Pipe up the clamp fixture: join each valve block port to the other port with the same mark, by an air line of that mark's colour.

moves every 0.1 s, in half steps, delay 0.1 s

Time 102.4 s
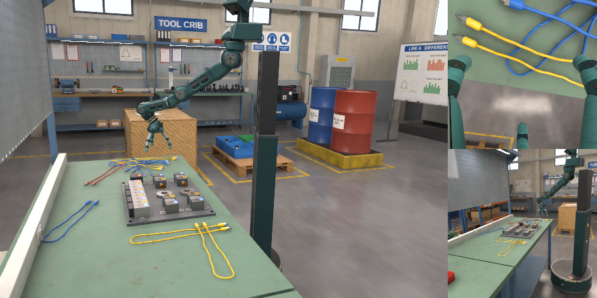C514 R400622752500600500400500499148t500416653i573542653m427542653e443540739

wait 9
R498498499502502501500
R487482496509508499500t500506500i495497500m505497500
R478468491520518496500t500512500i490494500m510494500
R477470482530528499500t500511500i490494500m510494500
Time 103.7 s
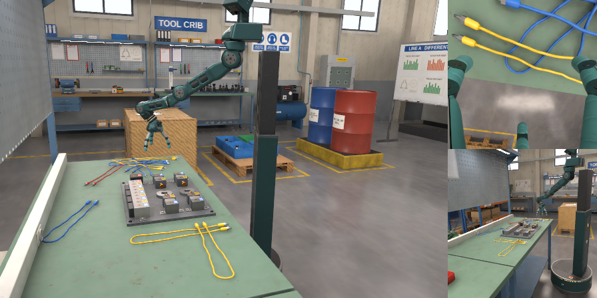C514 R398619751501600505400500504144t500420653i570540653m430540653e441539738

R484482472537536502500t500509500i491495500m509495500
R494488468539540502500t500506500i491495500m509495500
R500484468539540504500t500505500i491495500m509495500
R508484469539542504500t500505500i491495500m509495500
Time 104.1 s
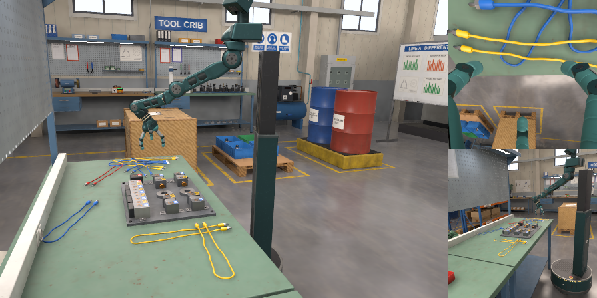C514 R396615746504595532405494530117t500432653i557533653m443533653e437533731

R514486469537542504500t500507500i491495500m509495500
R519486468534544505500t500508500i491495500m509495500
R521486467532544506500t500508500i490494500m510494500
R519488468530544510500t500508500i490494499m510494499
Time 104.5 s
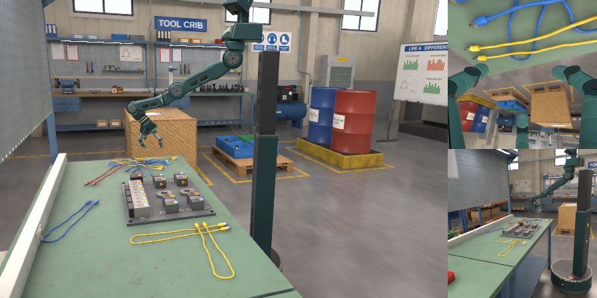C514 R399612740515583553420479556095t500440653i546527653m454527653e438535722

R511490466530544516500t500508500i490494494m510494494
R506496464525542525500t500508500i489494489m510494489
R499500464518538533500t500509499i489494485m511494485
R501504465506528538500t500512493i490494489m510494489
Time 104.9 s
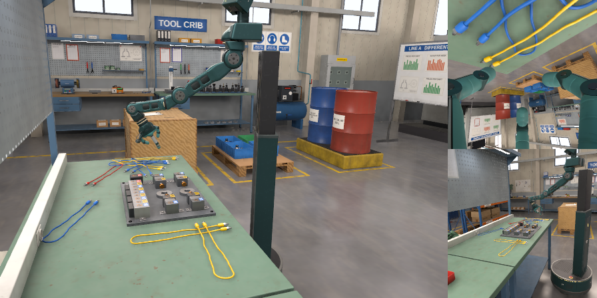C514 R402610732521574563446455571067t500450653i532519645m467519645e442540716

R503504465500516540500t500512489i491495494m509495494
R507502466493508540500t500511487i491495499m509495499
R513496466484500541500t500512490i495497500m505497500
R519492468477494539500t500509494i496497500m504497500
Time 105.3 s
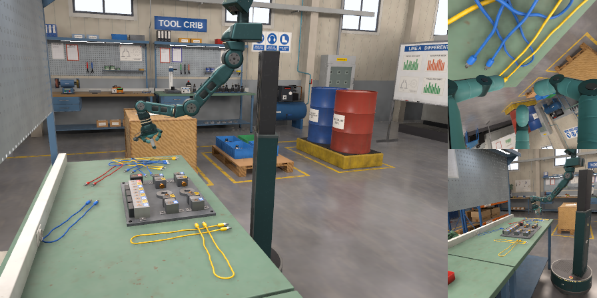C514 R402611724505581559470445578039t500466640i521512637m479512637e456556715

R520488471470486534500t500507498m503498500
R518488472464476532500t500505500
R514492471463472530500t500505500
R510496470462470527500t500503500
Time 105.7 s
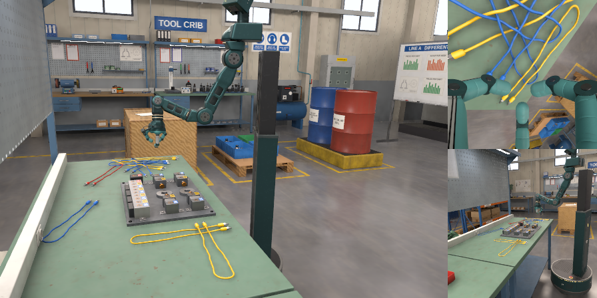C514 R406609717477590536471458586028t500475637i518511637m482510637e475568719

R506500468462470527500t500503498i496498498m504498498
R504502470464472526500t500502500i499500500m500500499
R504502476470476522500t500502499i497498498m502499498
R505500485478482516500t500501501i501501501m498501501
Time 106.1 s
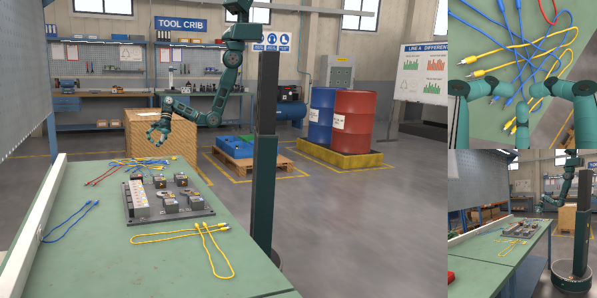C514 R407609709455589503459476588023t500479636i516510636m484509636e487573724

R503498492489492509500
R501500498
hold
hold
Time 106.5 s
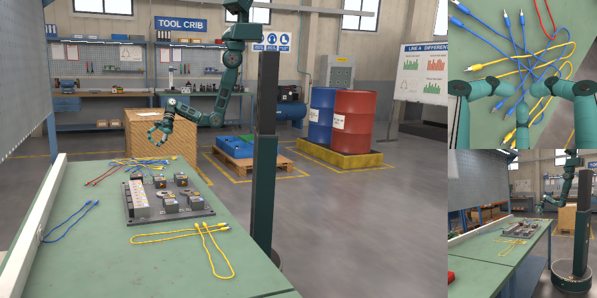C514 R408608707450586493455481587024t500479637i517510636m482510636e491574725

hold
R509492473489504494500
R518482445474510489500
R526474422463516486500
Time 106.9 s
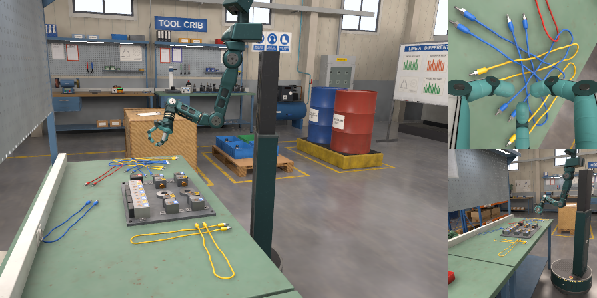C514 R409607703453587489456487589024t500479637i517510637m482510637e491574725

R530470409458518482500
R534468402454520481500
R534466402454520481500
R533468401452518480500
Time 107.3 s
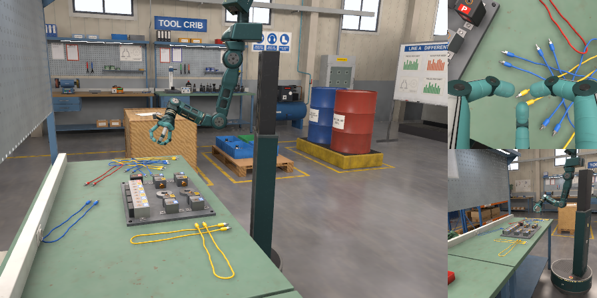C514 R416600683462587468471522593024t500479637i517510637m482510637e495575723

R531470405454518481500
R528476423463516484500
R518482445474510489500
R509490472485504495500
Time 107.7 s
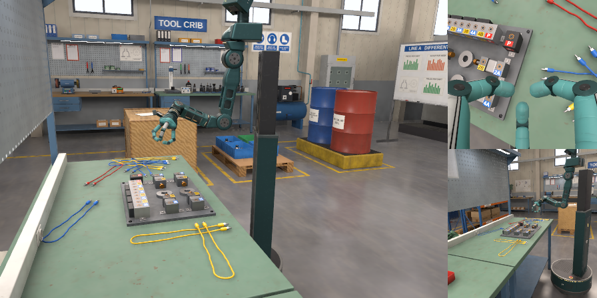C514 R423594663468579447487552585024t500479637i517510637m482510637e501576722

hold
R499500502498500499500
hold
hold
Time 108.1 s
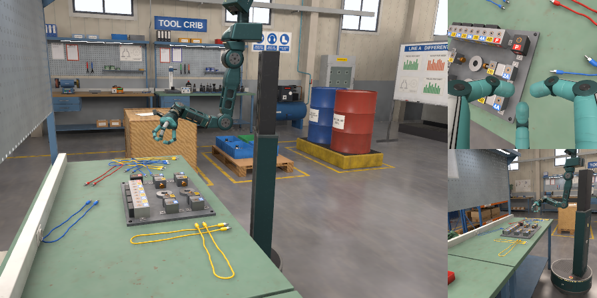C514 R424593661469577444489556582024t500479637i517510637m482510637e502576722

B495500507
B485500518
B475499532
R509496497 B465499544
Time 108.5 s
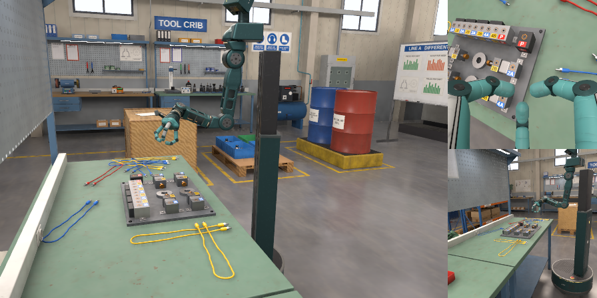C514 R429594658472577443487556582024t500479637i517510637m482510637e505576722

B457498553
B450497562
R504498501 B446496569
B443496571
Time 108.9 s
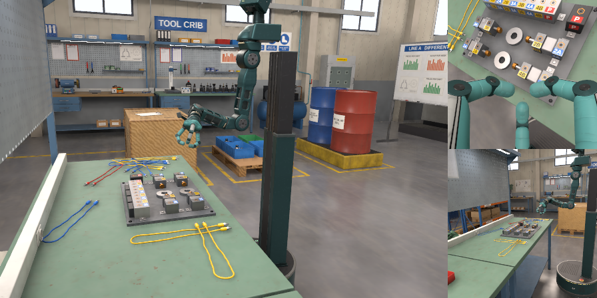C514 R463593642482577439472556578024t500479637i517510637m482510637e523576719

B441496573
R501500503 B441496573
B443496571
B447497565
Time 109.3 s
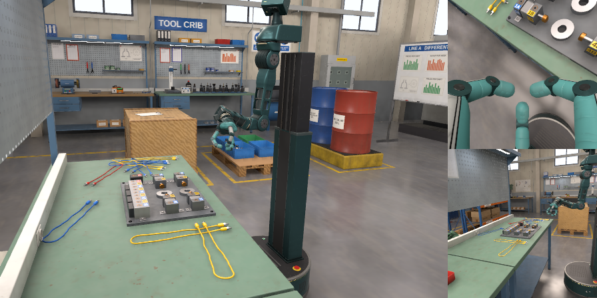C514 R510593632496577436455556570024t500479637i517510637m482510637e551576720

B453497558
B461498549
B469498538
R492502497 B478499526
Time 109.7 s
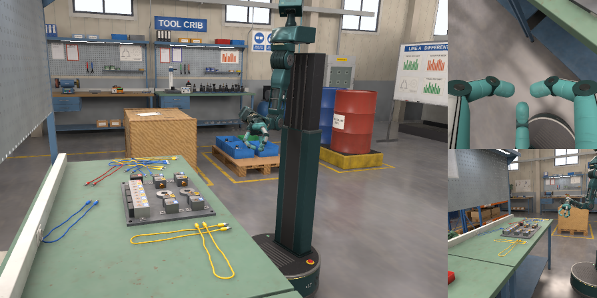C514 R546593632506577436444555561024t500479637i517510637m482510637e572576726

B488499513
R492502499 B499499505
B510499504
R495502496 B520499509
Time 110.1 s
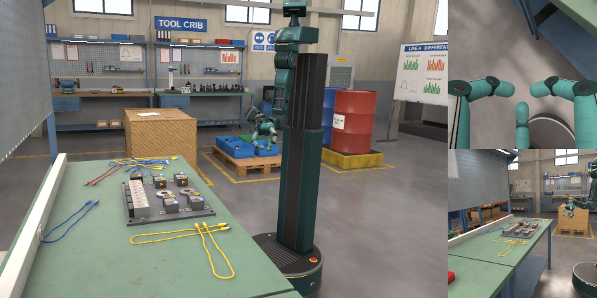C514 R552593633508577436442556559024t500479637i517510637m482510637e578576729

B529500515
B537500521
B545501523
B552501525
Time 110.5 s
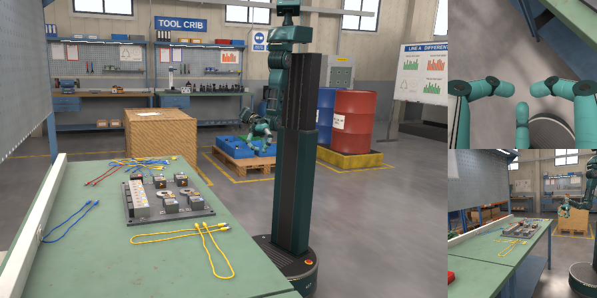C514 R545593623511577437440556557024t500479637i517510637m482510637e569576721

B558501527
B562502528
B566502530
B567502528
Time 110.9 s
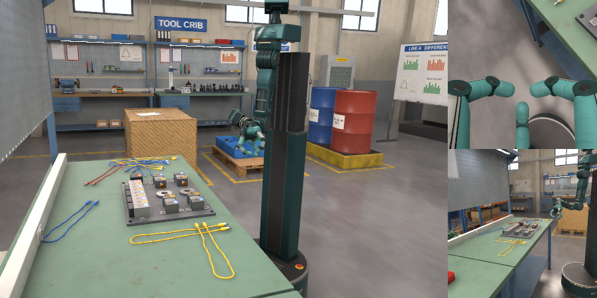C514 R535593602516577438435556552024t500479637i517510637m482510637e552576703

B567502528
B566502528
B564502527
B560502525
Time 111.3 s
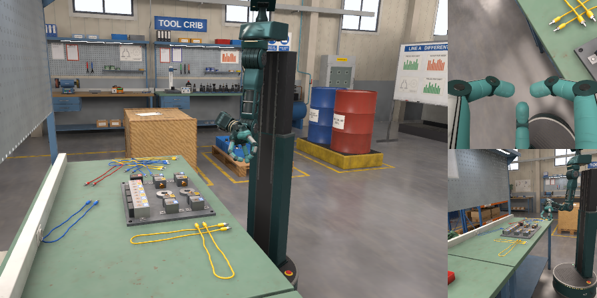C514 R524593578521577440431556547024t500479637i517510637m482510637e533576680

B554502522
B547502518
B539501514
B531501510
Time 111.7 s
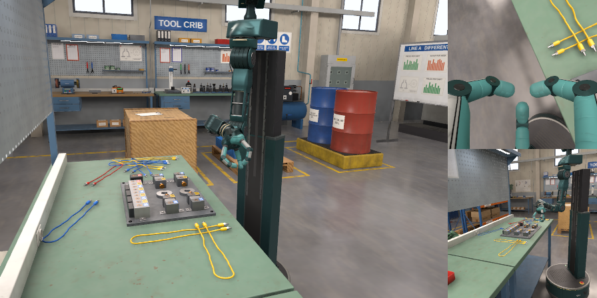C514 R518594559525577441428556542024t500479637i517510637m482510637e519576660

B521501508
B511501504
hold
hold
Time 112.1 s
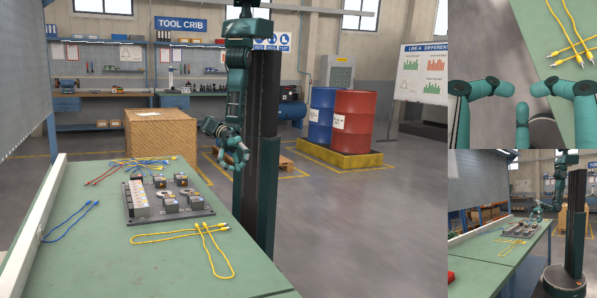C514 R516594552527577442428556541024t500479637i517510637m482510637e514576652

hold
hold
hold
R474502515502510501500 B500500500
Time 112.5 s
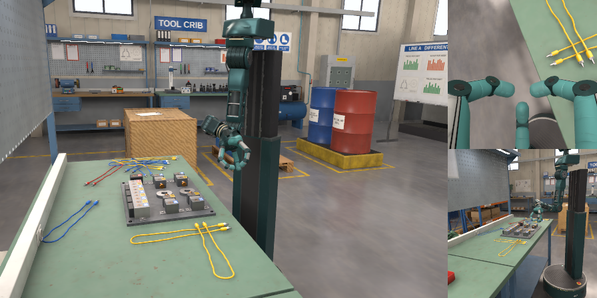C514 R516593553526577442428556541024t500479637i517510637m482510637e514576652

R449502534504522501500
R428502552506534502500
R414500562508540503500
R407502564509542503500
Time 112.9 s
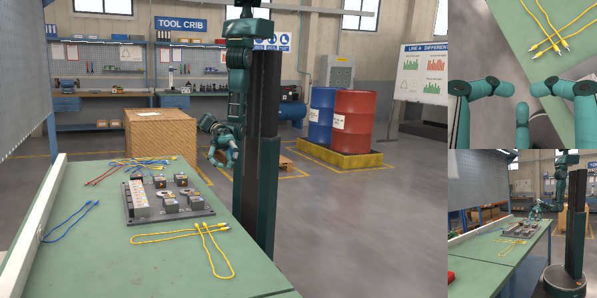C514 R503594561514579440436553555024t500479637i517510637m482510637e516577658

R406504562509542503500
R406504562509544503500
R405502564509544505500
R405502564509544505500
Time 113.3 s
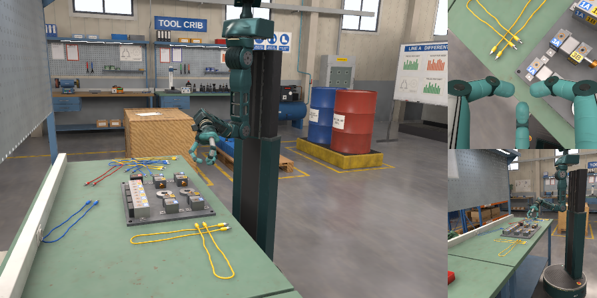C514 R482594575494583444457548576024t500479637i517510637m482510637e521577664

R405502564509544505500
R405504564509544505500
R406504562509544505500
R404504561509544503500
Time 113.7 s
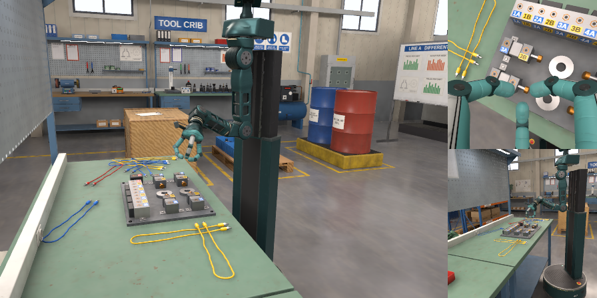C514 R461595589475585454483542589024t500479637i517510637m482510637e524577665

R407502560509542505500
R423500548507534504500
R446500535505526504500
R471500518
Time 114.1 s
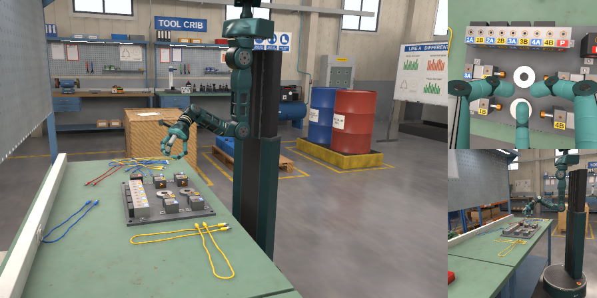C514 R442595600462587468507538592024t500479637i517510637m482510637e521577662

R492502506502504501500
hold
hold
R486494525501508498500
